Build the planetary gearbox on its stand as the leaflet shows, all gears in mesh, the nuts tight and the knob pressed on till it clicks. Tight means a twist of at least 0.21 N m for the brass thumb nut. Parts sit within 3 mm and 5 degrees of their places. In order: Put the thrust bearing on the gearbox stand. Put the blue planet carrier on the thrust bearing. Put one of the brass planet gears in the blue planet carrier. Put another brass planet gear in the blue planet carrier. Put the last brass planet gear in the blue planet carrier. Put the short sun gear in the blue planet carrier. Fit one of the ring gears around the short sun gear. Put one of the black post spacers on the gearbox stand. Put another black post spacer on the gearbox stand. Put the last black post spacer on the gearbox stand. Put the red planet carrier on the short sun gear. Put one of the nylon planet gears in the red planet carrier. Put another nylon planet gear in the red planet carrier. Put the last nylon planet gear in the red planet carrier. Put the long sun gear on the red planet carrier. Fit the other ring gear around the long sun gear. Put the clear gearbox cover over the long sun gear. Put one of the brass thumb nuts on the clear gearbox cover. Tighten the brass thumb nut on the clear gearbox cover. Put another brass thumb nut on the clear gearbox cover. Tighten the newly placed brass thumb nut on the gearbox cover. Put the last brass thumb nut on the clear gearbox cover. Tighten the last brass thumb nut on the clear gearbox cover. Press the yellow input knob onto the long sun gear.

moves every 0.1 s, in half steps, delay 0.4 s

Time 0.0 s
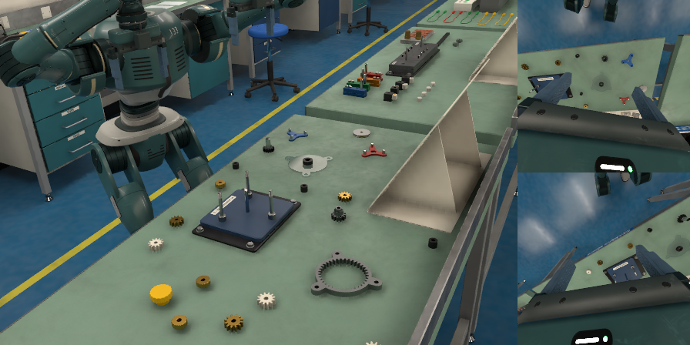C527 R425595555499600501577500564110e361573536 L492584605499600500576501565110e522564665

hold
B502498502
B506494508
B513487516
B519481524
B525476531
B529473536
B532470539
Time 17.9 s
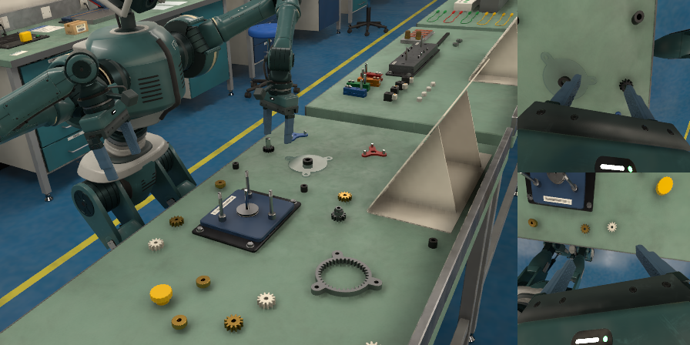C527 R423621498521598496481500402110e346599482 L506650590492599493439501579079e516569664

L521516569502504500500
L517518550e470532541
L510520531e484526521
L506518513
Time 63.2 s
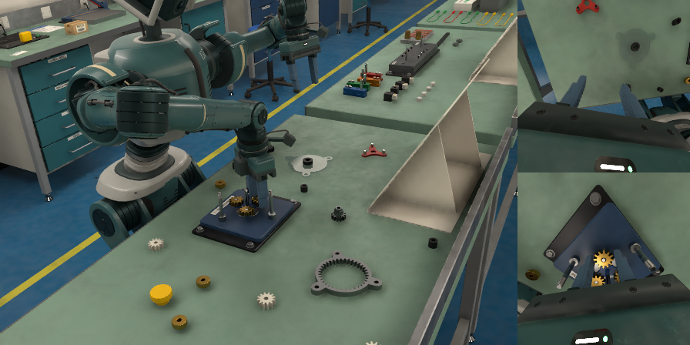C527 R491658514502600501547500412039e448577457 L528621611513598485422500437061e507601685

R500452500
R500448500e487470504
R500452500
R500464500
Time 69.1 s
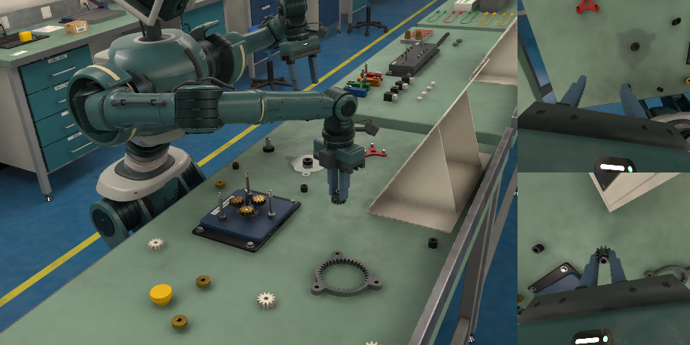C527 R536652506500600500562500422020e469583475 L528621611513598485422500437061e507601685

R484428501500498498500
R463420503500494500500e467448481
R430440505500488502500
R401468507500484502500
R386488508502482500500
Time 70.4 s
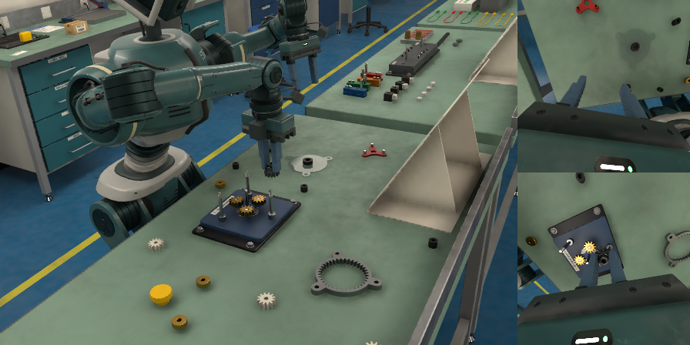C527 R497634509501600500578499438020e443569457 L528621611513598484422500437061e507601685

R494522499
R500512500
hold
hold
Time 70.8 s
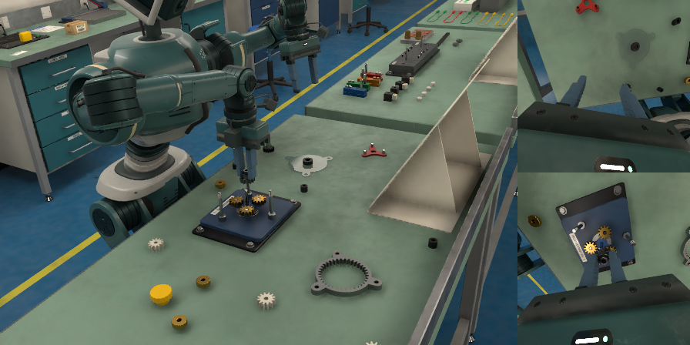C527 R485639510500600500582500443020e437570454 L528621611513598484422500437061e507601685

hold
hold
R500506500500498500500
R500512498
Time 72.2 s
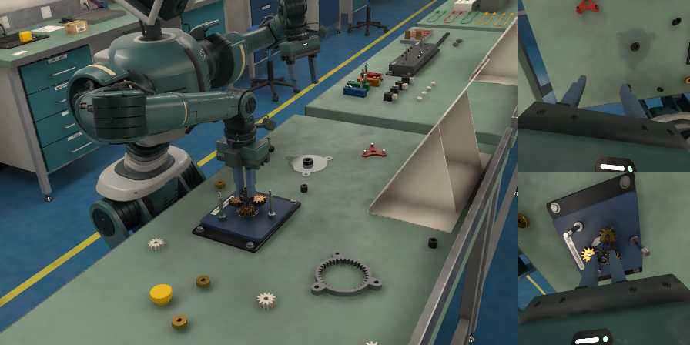C527 R484650510500600500583500444020e440576453 L528621611513598485422500437061e507601685

R502484500
R500486500
R500492500
hold
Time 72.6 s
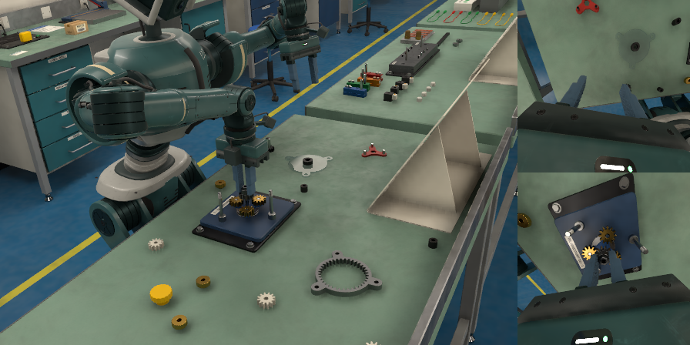C527 R484648510500600500583500444020e439574453 L528621611513598485422500437061e507601685

hold
R500514500
R500528500
R500532500
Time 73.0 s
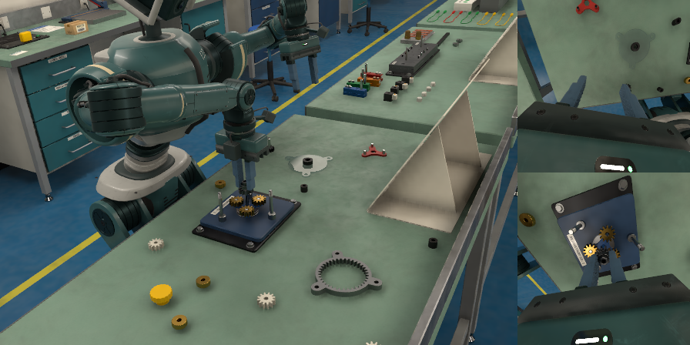C527 R484645510500600500583500444020e439573453 L528621611513598485422500437061e507601685

R500528500
R500520500
R500516500
R500516500
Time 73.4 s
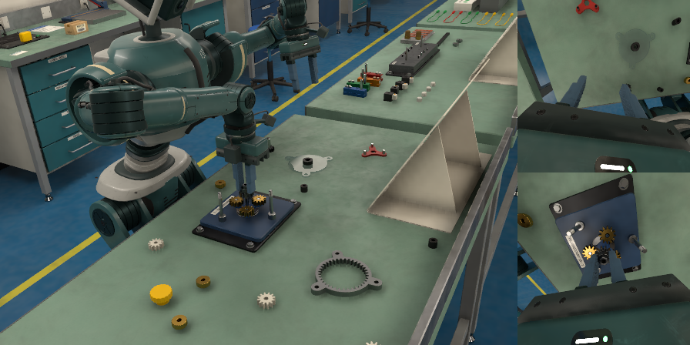C527 R484648510500600500583500444020e439575453 L528621611513598485422500437061e507601685

R500512500
R500506500
hold
hold
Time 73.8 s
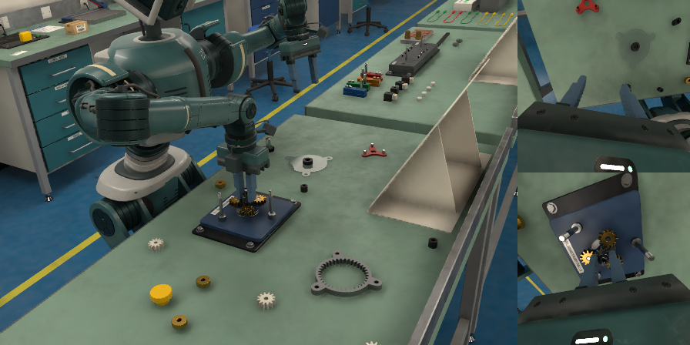C527 R484653510500600500583500444020e441577453 L528621611513598485422500437061e507601685

R500502500500500500515
R500502500500500500507
hold
hold
R500490500
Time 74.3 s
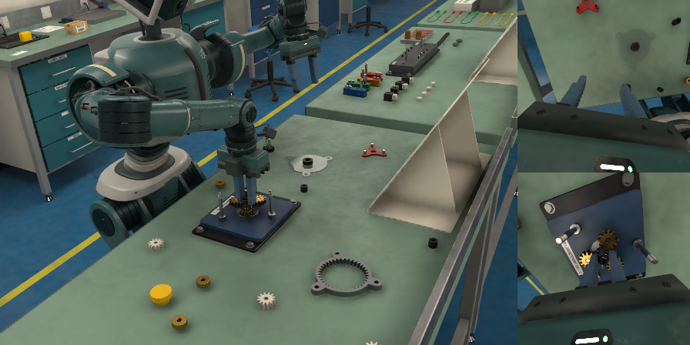C527 R484655510500600500583500444020e441578453 L528621611513598485422500437061e507601685

R500472500
R500456500
R500448500e487470504
R500454500
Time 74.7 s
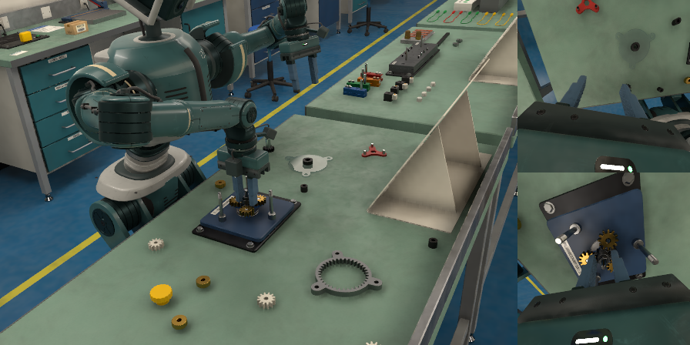C527 R484655510500600500583500444027e441578453 L528621611513598485422500437061e507601685

R500468500
R500484500
R500494498
hold
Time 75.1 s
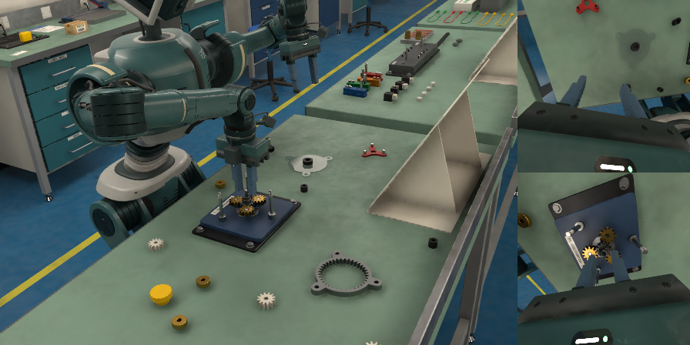C527 R484647510500600500583500444027e439574453 L528621611513598485422500437061e507601685

hold
hold
hold
R511496486500504500540
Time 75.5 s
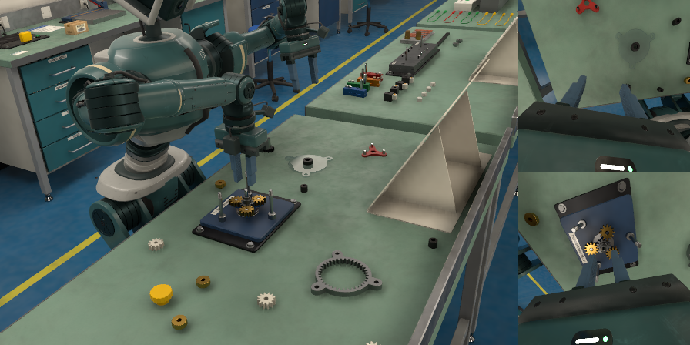C527 R484642510500600500583500444027e438572453 L528621611513598485422500437061e507601685

R527492467500506500540
R546494444500510500540
R561496426500516500540
R570498416500518500540e502508498
R572500412498518498540e510506502
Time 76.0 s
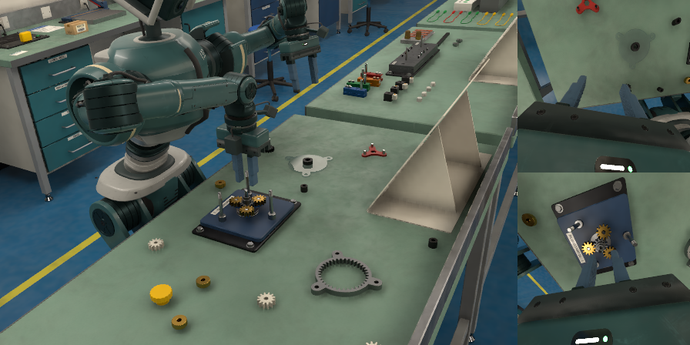C527 R486641508500600500582500442031e437572453 L528621611513598484422500437061e507601685

R575500411498518498540e519510506
R575500409500518500538e529512510
R575498409498518500500
R574498413498518498500
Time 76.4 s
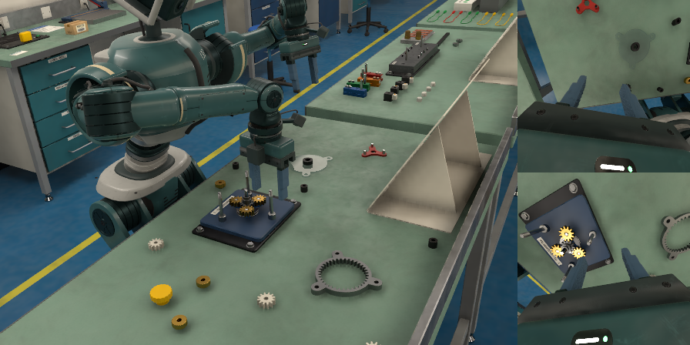C527 R500641491500600501574501433067e436574452 L528621611513598485422501437061e507601685

R571500416498516498500
R566506421498516500500
R553518437498512500500
R539530457498508498500
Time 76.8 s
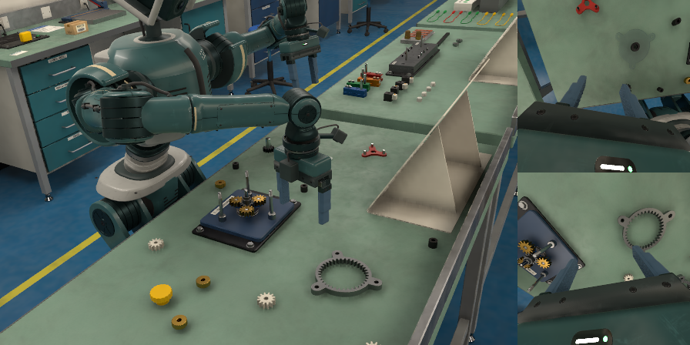C527 R516641471499600500564501423103e442577454 L528621611513598485422501437061e507601685

R526542472498506498500
R515548485
R507552493
R504550499
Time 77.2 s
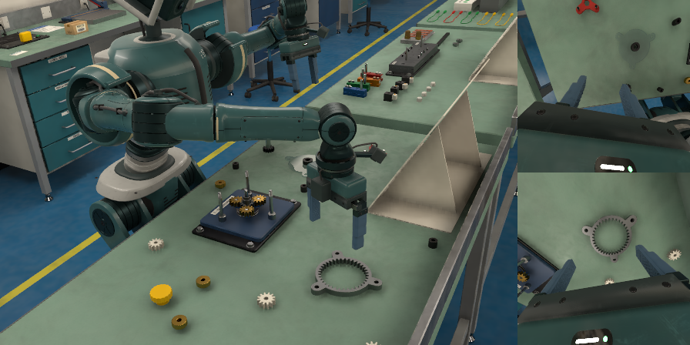C527 R529643456499600501556501417109e453582459 L528621611513598485422501437061e507601685

R502540498
R500526500
R500512500
hold
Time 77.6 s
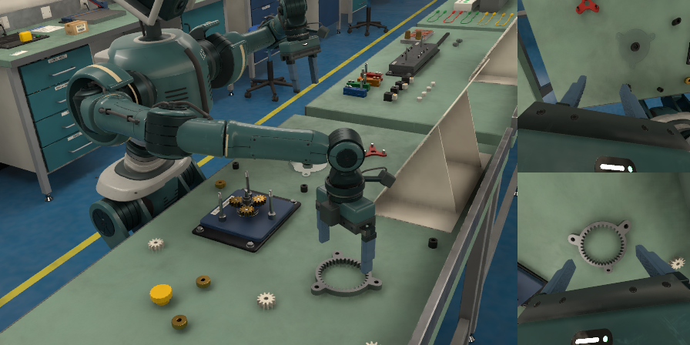C527 R532654453500600500554500416109e458588461 L528621611513598485422500437061e507601685

hold
hold
hold
R497508504
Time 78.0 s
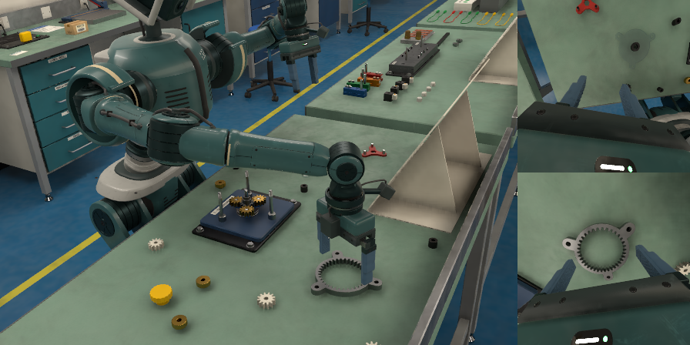C527 R532659452500600500554500416109e458591461 L528621611513598485422500437061e507601685

R496518507
R497520504
R500514500
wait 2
R500500500
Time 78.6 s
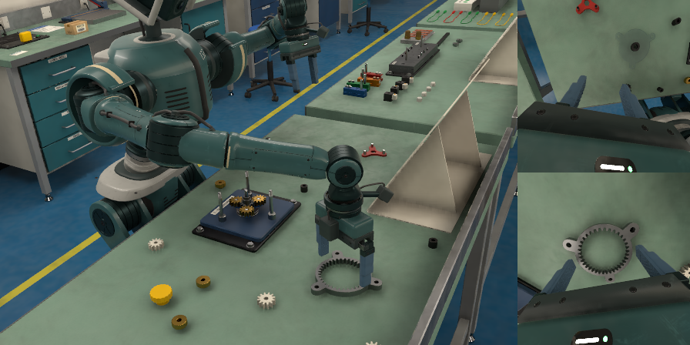C527 R531662453500600500554500416109e458592461 L528621611513598485422500437061e507601685

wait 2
R498510500
R498518500
R498520500
R500514500
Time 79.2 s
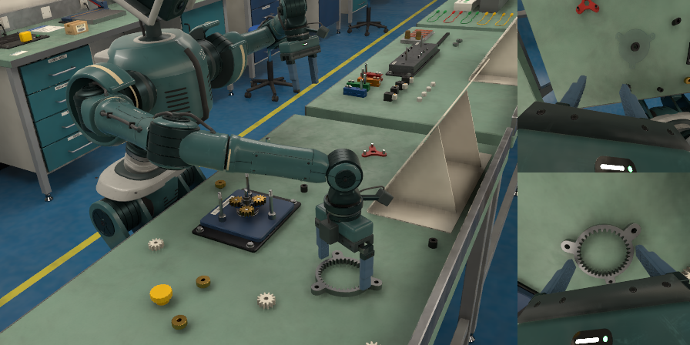C527 R531663453500600500554500416109e458593461 L528621611513598485422500437061e507601685

hold
hold
R500500500500500500494
hold
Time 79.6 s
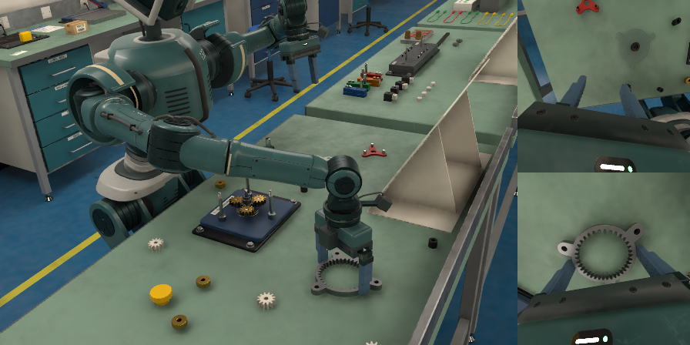C527 R531667453500600500554500416109e458594461 L528621611513598485422500437061e507601685

hold
hold
R500498500500500500494
R500484500
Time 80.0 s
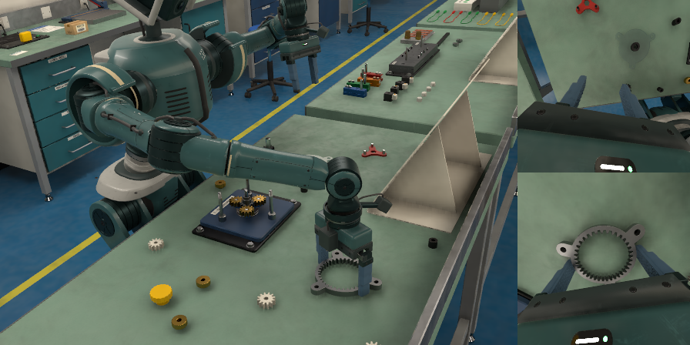C527 R531667453500600500554500416107e458595461 L528621611513598485422500437061e507601685

R500468500
R500456500
R500454500
R500464500
R500480500
R500492500
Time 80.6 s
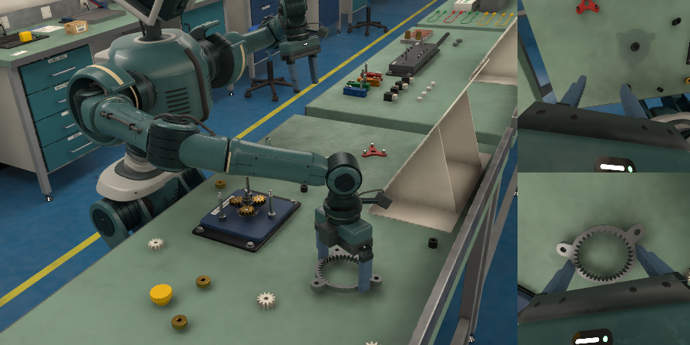C527 R531663453500600500554500416107e457593461 L528621611513598485422500437061e507601685

hold
hold
R500498500
hold
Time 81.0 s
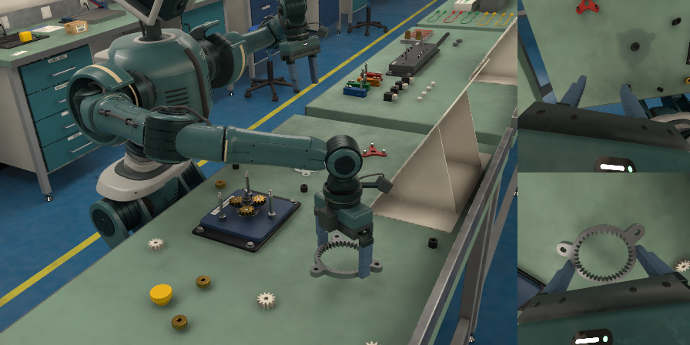C527 R531656453500600500554500416107e457590461 L528621611513598485422500437061e507601685

hold
R500480500e502484502
R500454502
R496426507
R487412514
R466424540500502500500
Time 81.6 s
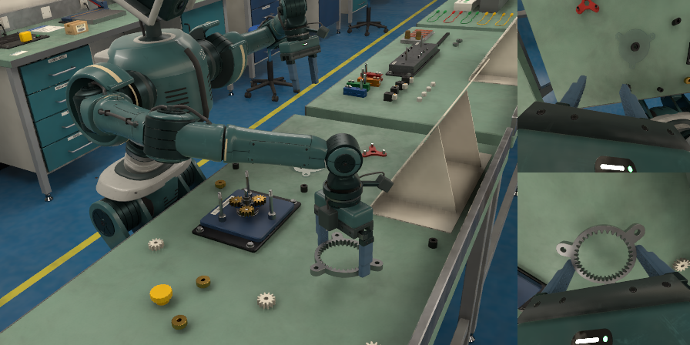C527 R531656453500600500554500416107e457589461 L528621611513598485422500437061e507601685

R446450567
R433476581502502500500
R428492586502504502500e449472480
R427500590502504502500
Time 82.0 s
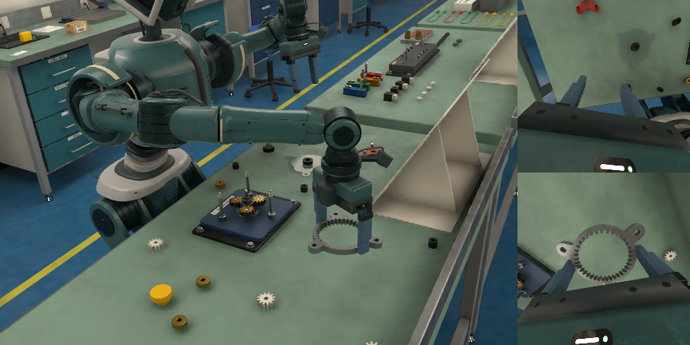C527 R530641455500600500554500416107e455581460 L528621611513598485422500437061e507601685

R427502592
R427502592502502500500
R427502590502504500500
R428502588502504502500
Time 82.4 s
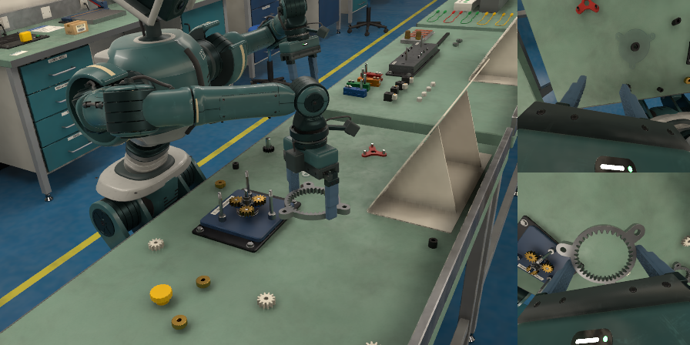C527 R516634471501600499552499415107e443574455 L528621611513598485422500437061e507601685

R433502583e493480505
R443506570502502500500
R454512558
R467518542502502500500
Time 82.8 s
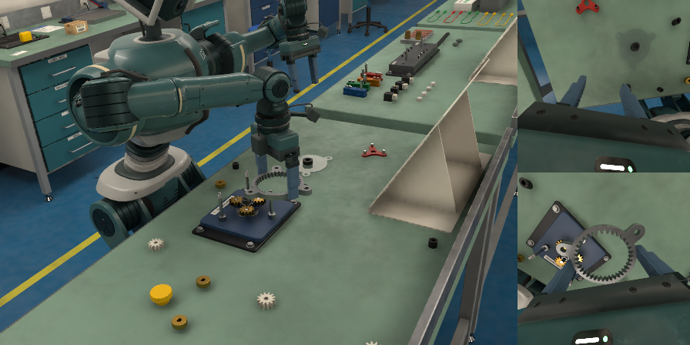C527 R500634491501600499550499414107e436571453 L528621611513598485422500437061e507601685

R478524528
R489526514
R497522504
R500512502
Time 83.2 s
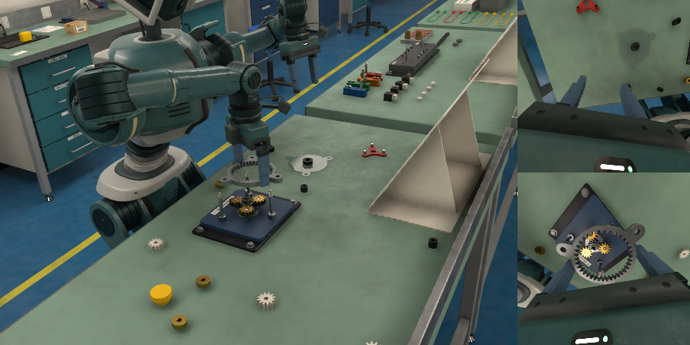C527 R487635507501600499549499413107e435567454 L528621611513598485422500437061e507601685

hold
hold
hold
hold
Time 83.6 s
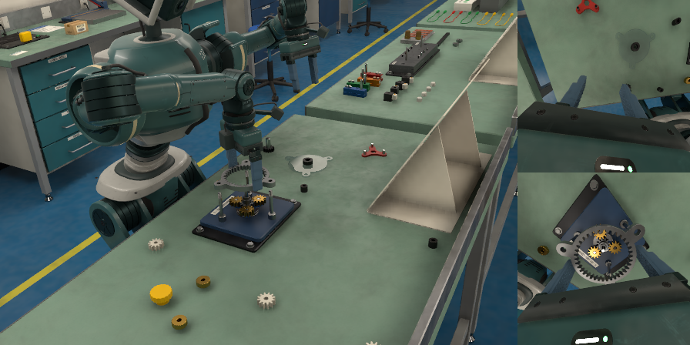C527 R484641510500600500548500412107e437569454 L528621611513598485422500437061e507601685

R498506500
R498512500
R498514498
R500514500
R500522500
R500532500
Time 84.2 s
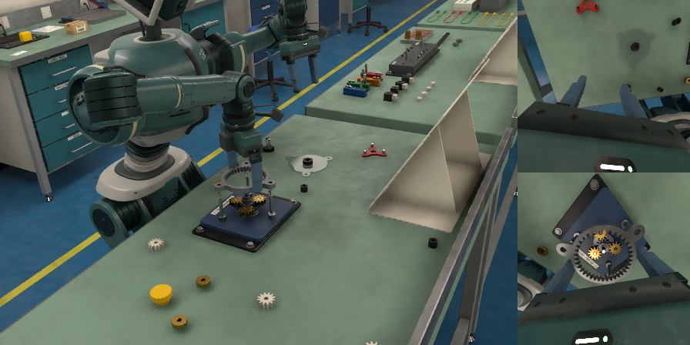C527 R484642511500600500548500412107e437569454 L528621611513598484422500437061e507601685

R500538500e510512500
R498538500e512512502
R500524500
hold
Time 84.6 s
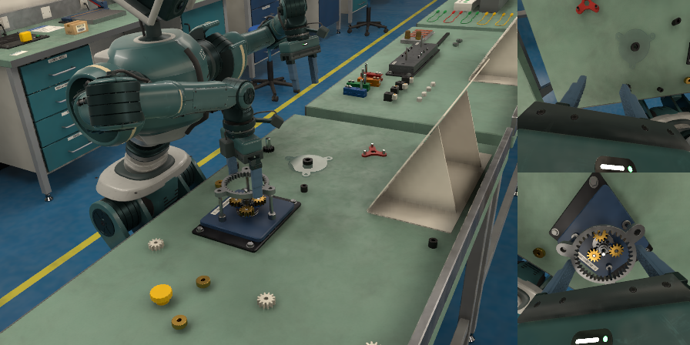C527 R484646510500600500548500412107e438571454 L528621611513598484422500437061e507601685

R500494500
R500484500
R500482500
R500482500
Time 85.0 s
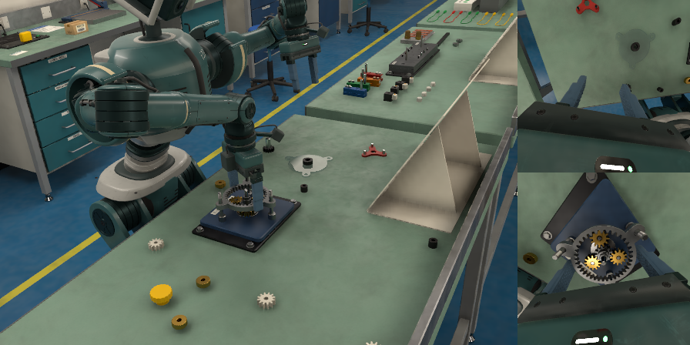C527 R484653510500600500548500412107e441574454 L528621611513598485422500437061e507601685

R500484500
R500484500
R500482500
R500482500
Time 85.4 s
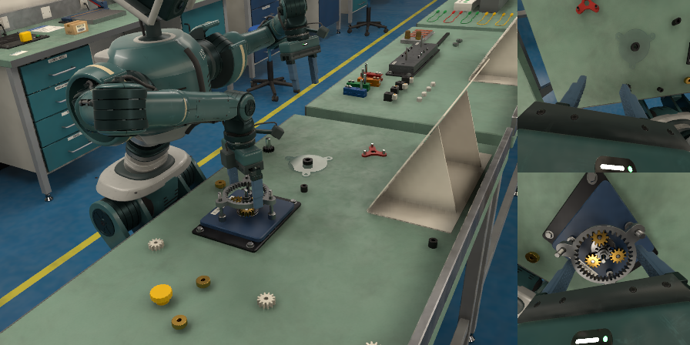C527 R484651510500600500548500412107e440573454 L528621611513598485422500437061e507601685

R500486500
R500488500
R500492500
hold
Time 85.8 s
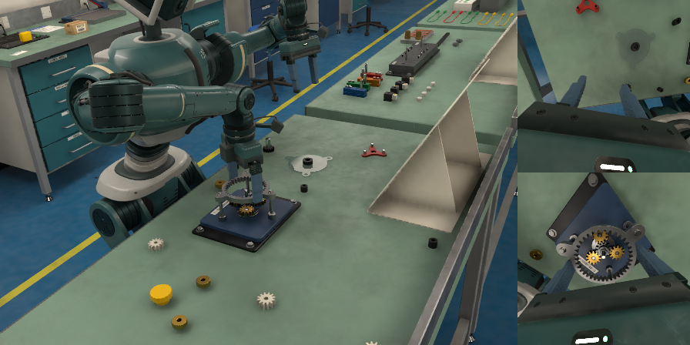C527 R484647510500600500548500412107e439572454 L528621611513598485422500437061e507601685

hold
R500514500
R500528500
R500536500
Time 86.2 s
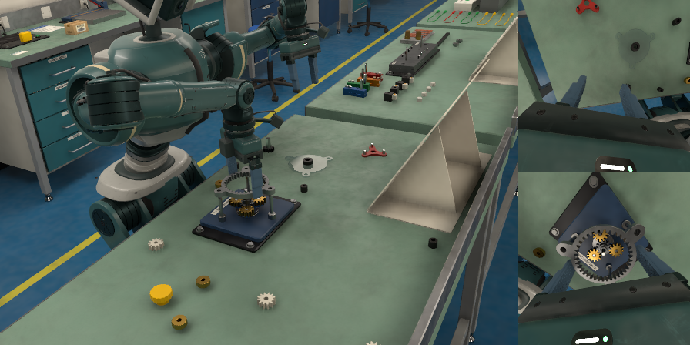C527 R484645510500600500548500412107e438571454 L528621611513598485422500437061e507601685

R498536500
R500530500e508506502
R500524500e508506502
R500518500e506508501
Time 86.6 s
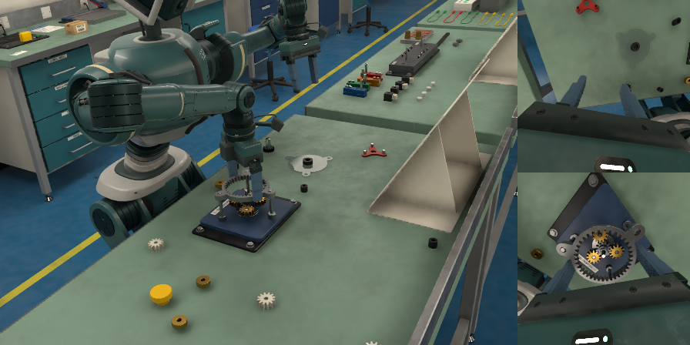C527 R484648510500600500548500412107e439572454 L528621611513598485422500437061e507601685

R498516500
R500514500
R498512500
hold
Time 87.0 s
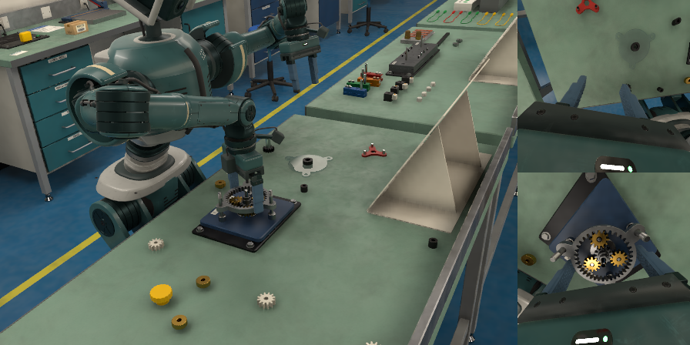C527 R484655510500600500548500412107e441575454 L528621611513598485422500437061e507601685

hold
hold
R500502500502500502514
hold
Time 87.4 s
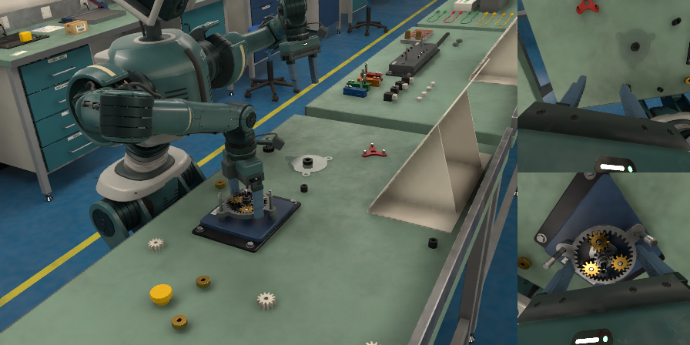C527 R484658510500600500548500412107e442577454 L528621611513598484422500437061e507601685

R500494500500500500500
R500478500
R500462500
R500452500
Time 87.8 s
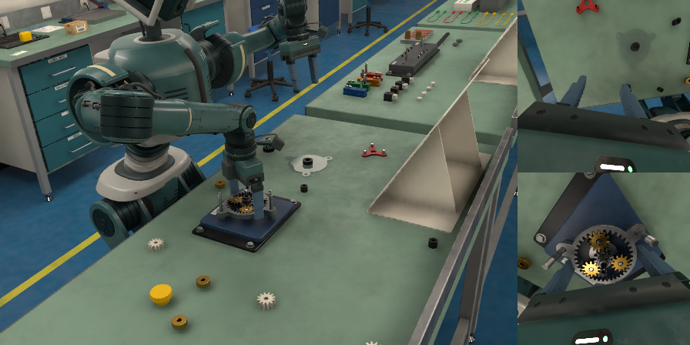C527 R484658510500600500548500412110e442577454 L528621611513598485422500437061e507601685

R500450500
R500454500
R500464500
R500478500
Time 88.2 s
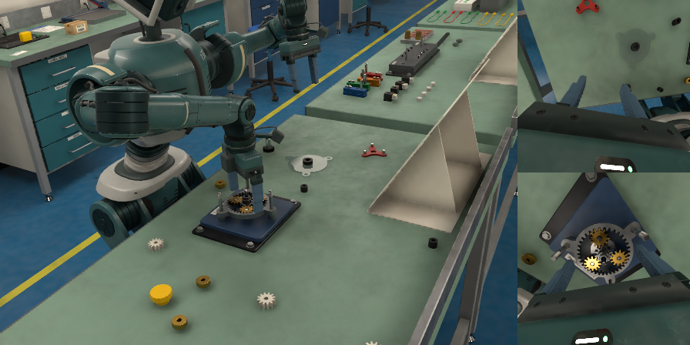C527 R484652510500600500548500412110e441575454 L528621611513598485422500437061e507601685

R502488500
hold
hold
hold
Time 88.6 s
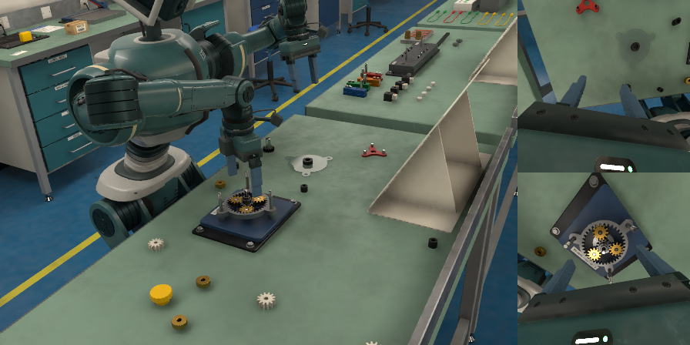C527 R484643510500600500548500412110e438570454 L528621611513598484422500437061e507601685

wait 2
R518494493503502496494
R542488486504506491500e498498500
R570490477507510485494e500502498
R594496469510514480500e507514497
R607498464511516478494e513520498
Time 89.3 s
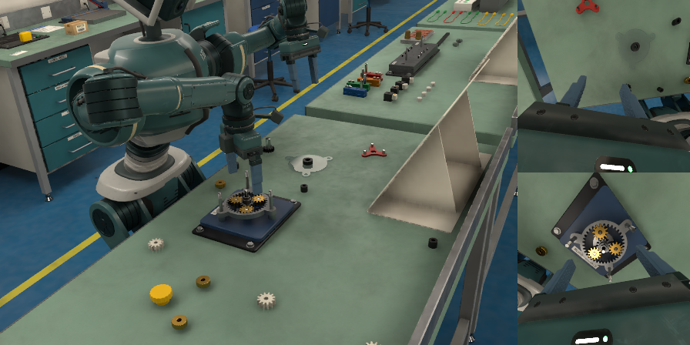C527 R484642510500600500548500412110e437570454 L528621611513598485422500437061e507601685

R614498461509518475500e518520502
R616498460509518473494e520522502
R616496460510518471500e526522505
R616496460508518471494e533522510
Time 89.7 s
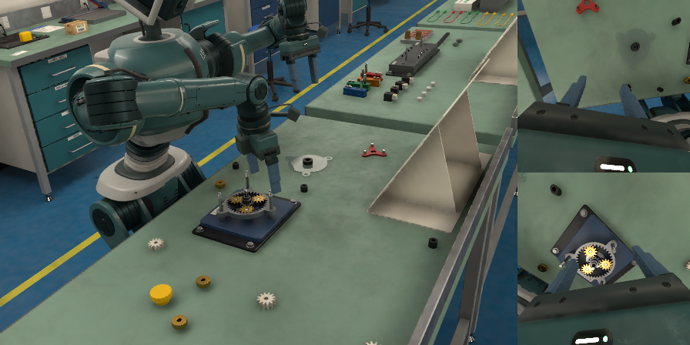C527 R499640506511599505541500409099e438571453 L528621611513598484422500437061e507601685

R618496460505518473500e538522516
R618494460505516473494e539524518
R616494458504516470500
R616494458504518470494
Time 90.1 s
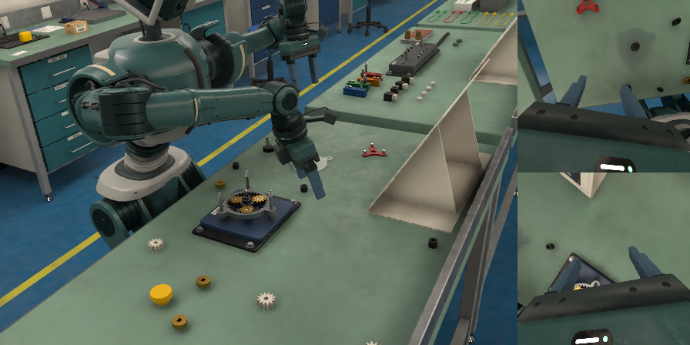C527 R524640497530595510528501404087e443576454 L528621611513598485422501437061e507601685

R614494459504518470500
R610496460501518472494
R597502464501516476500
R575516472500512480494
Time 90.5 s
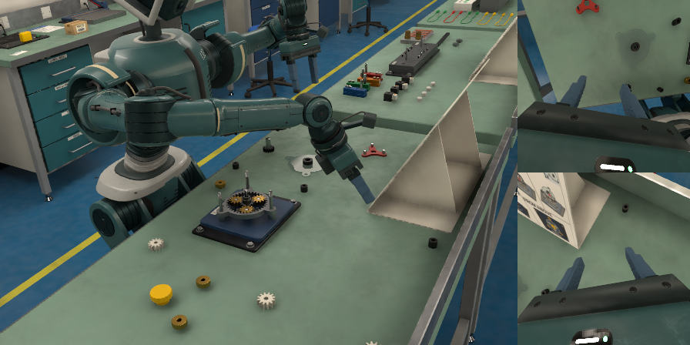C527 R550640487550586508516500401075e452581458 L528621611513598485422501437061e507601685

R555530480499508485500
R533540488500504490494
R520546494499502494500
R509552498499502496494
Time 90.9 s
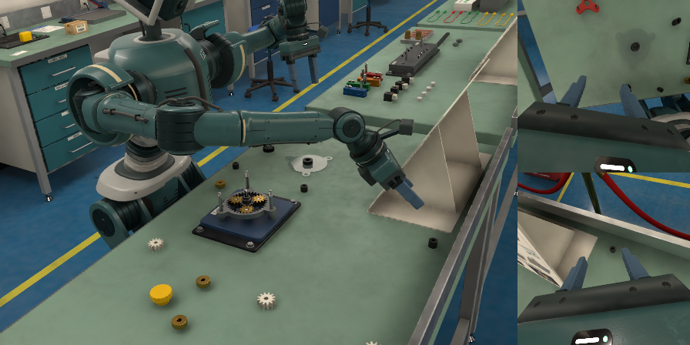C527 R573639478566575502503500400062e463589466 L528621611513598485422501437061e507601685

R504550501
R500538500500500500497
R500526500
R500512500
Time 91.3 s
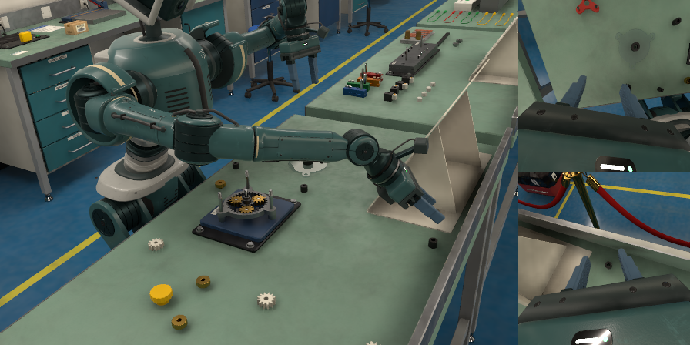C527 R581648475571570499499500400050e468597471 L528621611513598485422501437061e507601685

hold
hold
hold
hold
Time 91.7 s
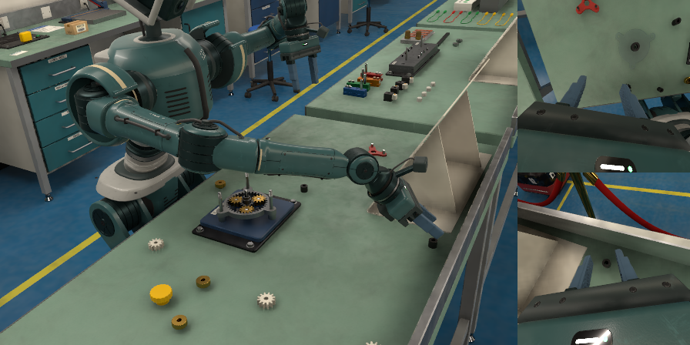C527 R582657475572570499498500400041e469602473 L528621611513598485422500437061e507601685

R498512502500500500494
R494524501
R496530499500500500494
R498528500500500500494
R500522500500500500495
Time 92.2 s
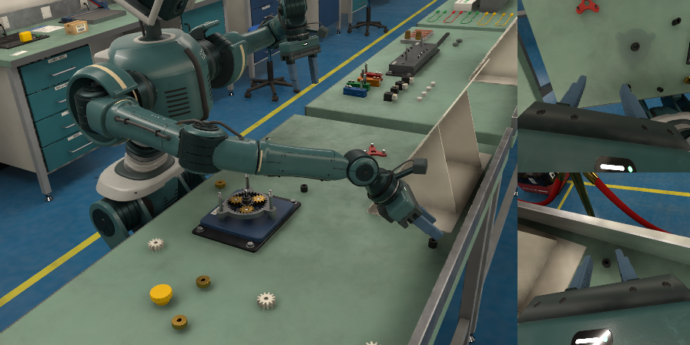C527 R582657475572569499498500400041e469602473 L528621611513598485422500437061e507601685

R500518500
R500510500
hold
hold
